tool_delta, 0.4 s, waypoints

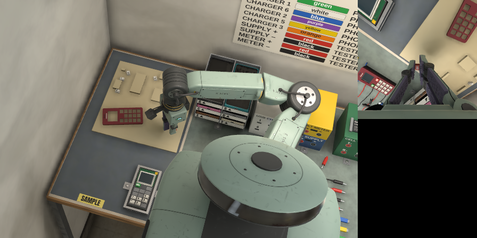R 56 1453 829, 0 100 0, -40 0 92, 9. Base. Camera 1525, 5 86 51, 100 -5 0

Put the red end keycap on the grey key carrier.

R529466500500501418499 B500500500
